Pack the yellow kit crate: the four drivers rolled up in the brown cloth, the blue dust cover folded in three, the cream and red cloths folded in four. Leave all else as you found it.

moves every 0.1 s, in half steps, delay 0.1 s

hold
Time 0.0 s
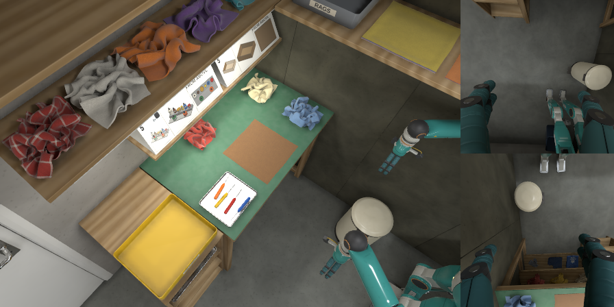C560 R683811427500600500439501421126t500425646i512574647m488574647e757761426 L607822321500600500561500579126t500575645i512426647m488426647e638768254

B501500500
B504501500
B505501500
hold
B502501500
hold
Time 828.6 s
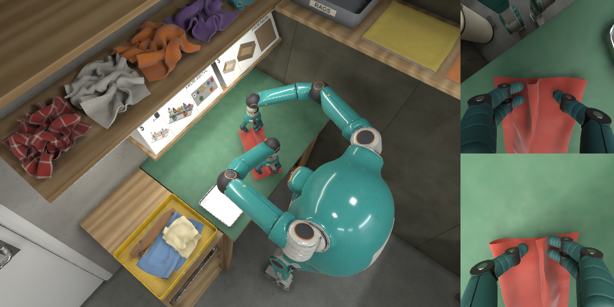C560 R535855495504600500595497530024t500480643i512521645m488521645e603772489 L551855433503600501405504470042t500532645i512472646m488474646e505773378

R502504501t500501501i500497501 Lt500490498i500507499
Rt500498502i500500501m500499501 L500502500500500500500t500498501m500503501
Rt500497502m500501501 Li500501501
R499506502t500497502i500501501m500501501 L500504500t500502502
Rt500497502m500501501 Lt500503502i500500501
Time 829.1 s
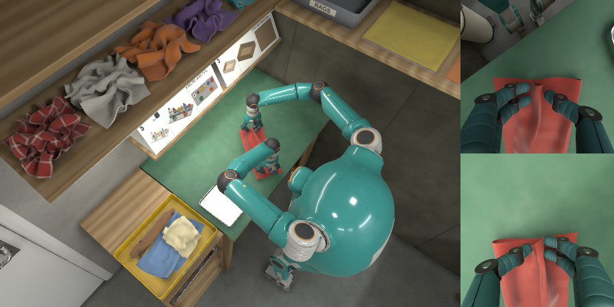C560 R535855495504600500595496530017t500484643i512518645m488518645e603772489 L552855433504600501405504470020t500519643i512480645m488484645e505773378

R500508500t500496502i500502501m500502501 L500506500m500499501
hold
R500504500t500495502i500502502 L498504499t500504501i500498501m500498501
R497498500t500491502i500506502m500507502 L498498499t500508502i500493501m500492501
R497494500t500486502i500511502m500511502 L498494499t500513502i500488501m500486501
R500492500t500486501i500512501m500512501 L497492500t500513502i500487501m500484501
R500492500t500489501i500510500 Lt500510500m500489500
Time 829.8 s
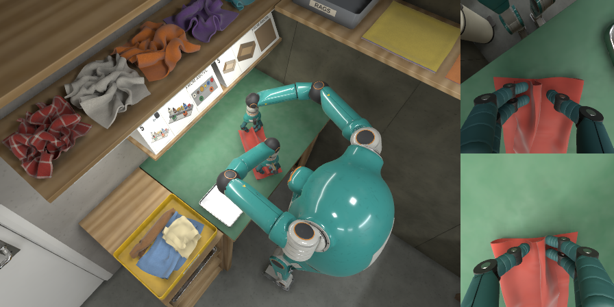C560 R535854495504600500595496530028t500477645i512522646m488523647e603772489 L551854433504600501405504470031t500525645i512476646m488478646e504773378

Rt500495500i500505500 L500498500t500505500
Lt500501500
hold
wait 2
R498502499500500503500 L501500498499500502500
R495504496499500504500 L500502500499500504500
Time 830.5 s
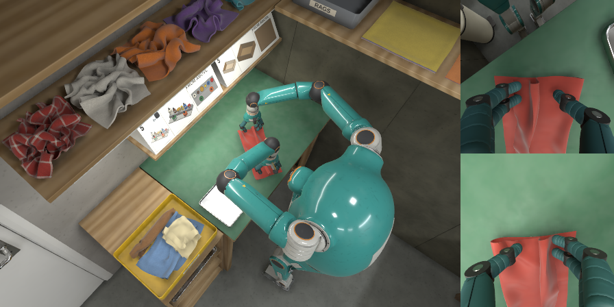C560 R535853495503600500595497530047t500467645i512531647m488531647e603772489 L551854433504600501405504470050t500534646i512467647m488467646e504772378

R495504496498500506500 L502502501498502506500
R495504496498500506500 L502504501498502506500
R497502498
hold
hold
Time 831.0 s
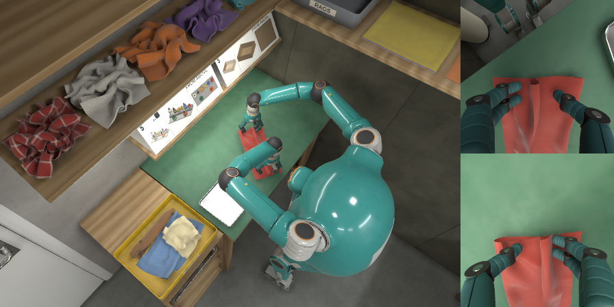C560 R533854494499600500596501530047t500467645i512531647m488531647e604772489 L551854433499600500404499471050t500534646i512467647m488467646e506772379

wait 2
R500504500 L500502500
R500506500 L500504500
R500508500 L500506500
R500508500
R500508500m500501500 L500506500
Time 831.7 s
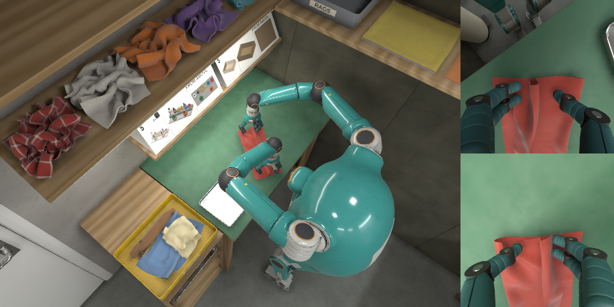C560 R533854494499600500596501530047t500467645i512531647m488531647e604772489 L551854433500600500404500471050t500534646i512467647m488467646e506772379

hold
L498504499499500502500
hold
Lm500499501
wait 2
Rt500498500i500502500m500503500 Lt500502500i500498501m500497501
R500506500 Li500497501m500496500
R500504500t500496501i500505501m500506501 Lt500504500i500495501m500494500
Rt500497500i500505501m500506501 L498504499t500503500i500495501m500494500
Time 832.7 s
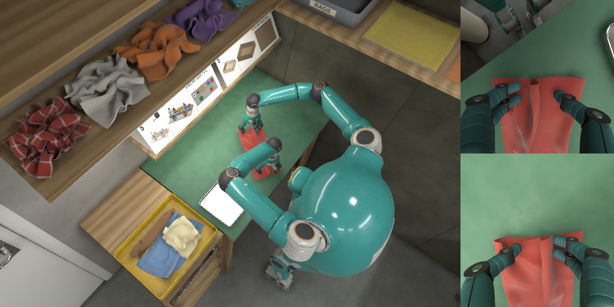C560 R533854494500600500596500530049t500466645i512532646m488532646e604773489 L551855433500600500404500471051t500535646i512467646m488467647e506772379

Ri500505501m500506501 Lt500502500i500494501m500494500
R502506501i500505501 L500502500
Rt500498500i500507501m500507501 Lt500502500i500492500m500494500
Ri500507501m500507500 L500504500
Ri500508500 Li500492500m500498500
hold
R504508501t500497500i500509500m500505500 Lt500502500i500492501m500498501
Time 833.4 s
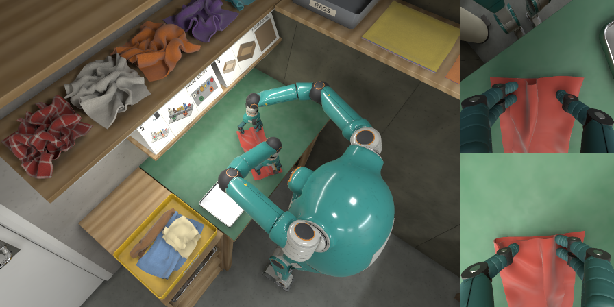C560 R532854494499600500595501530058t500462645i512536647m488539647e603772489 L551855433499600500404499471061t500539646i512462646m488459646e506772379

hold
Rt500496500i500509500m500507500 Lt500504500i500492500m500497500
Lt500503500m500497500
Rt500496500i500509500m500508500 Lt500504500i500491500m500495500
R503508502i500509501 L500504500m500495500
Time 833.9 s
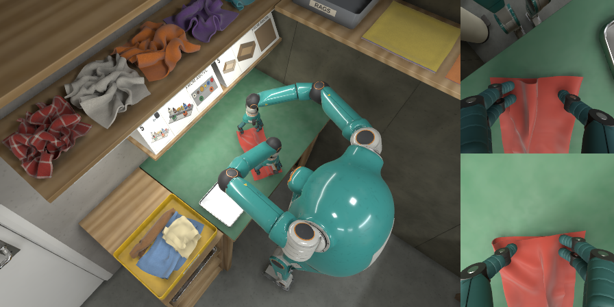C560 R532854494499600500595501530067t500459645i512543646m488542646e603773489 L551855433500600500404500471068t500542646i512456646m488458647e506772379

Rt500496500i500509501m500508501 Lt500504500i500492500m500493500
Ri500508501 Li500494500m500493500
Rt500496500i500509500m500508500 Lt500504500i500493500m500492500
R505508504m500506500 Li500495500
L501504498
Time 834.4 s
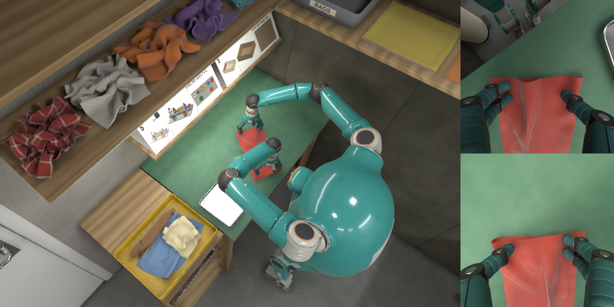C560 R532854494500600500595500530078t500454645i512548647m488549647e603773489 L550855433500600500404500471079t500547646i512450647m488452647e506772379

Rm500503500 Li500498500
Rt500504500i500498500m500499500 Lt500496500i500502500m500502500
Rt500510499i500491500m500493500 Lt500490499i500508500m500508500
Rt500517499i500486500m500487500 Lt500483499i500513500m500513500
Rt500517498i500485500m500486500 L500504500t500483498i500515500m500515500
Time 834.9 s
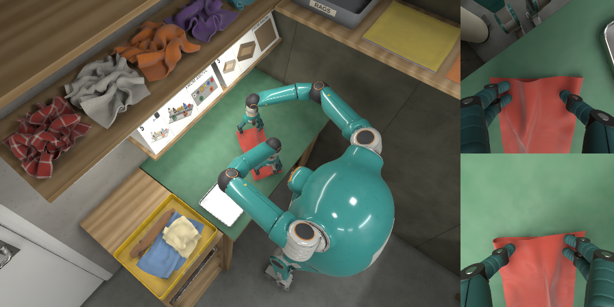C560 R533854494500600500596500530073t500458645i512548646m488547646e603773489 L551855433500600500404500471073t500542645i512451646m488452647e505772379

Ri500486500m500488500 Lt500486498i500515499m500514499
Rt500506499i500489499m500490499 Lt500492499i500512499m500511499
Ri500491500m500492500 Li500509500m500508499
Rt500500501 Lt500499501
Rt500499501i500494500m500496500
